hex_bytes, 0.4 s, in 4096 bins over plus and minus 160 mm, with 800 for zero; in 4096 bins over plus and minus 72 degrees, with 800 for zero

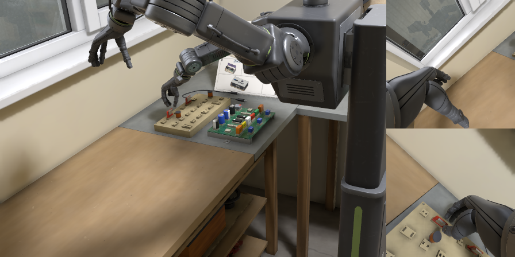R -143 709 1655, 0 100 -1, -85 1 52, 14, tips 12 26 104, 20 52 105, 5 52 105, -8 34 55, -18 33 50. L -241 381 1190, 0 100 0, 86 0 -51, 81, tips 13 10 103, 18 -89 104, 3 -90 105, -11 -90 102, -24 -88 86. Base. Camera 796, -4 44 90, 100 9 0

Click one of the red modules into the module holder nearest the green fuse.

8088127F88007F97F0D3F8008008008008008008008008008008008008008008008008047FE800800800000800800800800800800800800800800800800800800800800800800
